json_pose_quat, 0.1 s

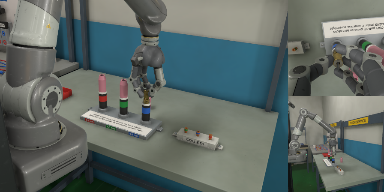R 512 10 152, 0 0 -100, -8 100 0, 16, tips 0 -16 176, 30 7 175, 0 23 179, -30 6 175. Camera -243 -601 570, 70 58 -41, 65 -76 3
{"arm": {"position": [0.512, 0.010, 0.152], "rotation": [0.001, 0.041, -0.999, -0.001], "gripper": 0.016, "thumb": [0.000, -0.016, 0.176], "index": [0.030, 0.007, 0.175], "middle": [0.000, 0.023, 0.179], "ring": [-0.030, 0.006, 0.175]}}

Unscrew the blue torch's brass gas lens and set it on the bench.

{"arm": {"position": [0.514, 0.010, 0.152], "rotation": [0.001, 0.248, -0.969, 0.000], "gripper": 0.000, "thumb": [0.000, -0.006, 0.171], "index": [0.030, 0.006, 0.175], "middle": [0.000, 0.004, 0.172]}}
